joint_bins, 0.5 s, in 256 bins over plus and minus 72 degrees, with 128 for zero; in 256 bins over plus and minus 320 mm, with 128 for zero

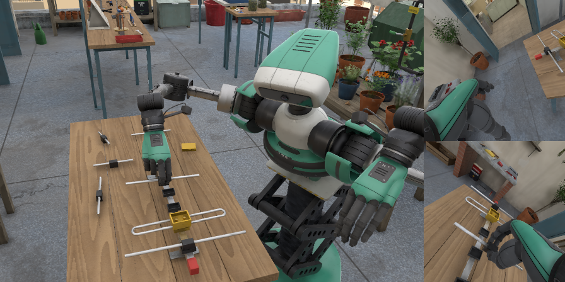R joints 123 53 -86 98 111 -68 -17, 570 -124 131, 0 0 -100, 45 89 0, 13, tips 15 32 124, 24 60 125, 7 60 125, -10 42 56, -22 42 51. L joints 151 87 -85 111 94 -100 24, 451 390 263, 0 0 -100, -100 0 0, 96, tips 15 12 123, 21 -106 124, 4 -106 125, -13 -107 122, -28 -104 102. Torso joints 101. Base. Camera 1040 599 758, -58 -64 -51, -75 66 3

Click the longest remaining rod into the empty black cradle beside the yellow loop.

130 112 127 119 128 130 132 0 128 128 128 128 128 128 128 128 128 128 128 128 128 128 128 128 128 128 128 128 128 128 255 128 128 128 128 128 128 128 128 128 128 128 128 128 128 128 127 128 128 128
